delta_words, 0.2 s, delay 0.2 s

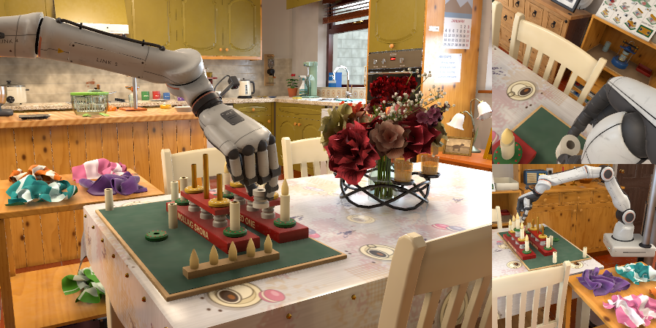R 28 224 942, 20 96 18, 67 0 -74, 14, tips 21 40 177, 22 89 178, 9 62 91, -14 59 81, -31 58 73. Camera 1136, 0 18 98, 100 1 0

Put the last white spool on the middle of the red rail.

R left 58 up 55 away 54 ccw 6 close 14t500502499i500499499m499500507r500500506l501499505
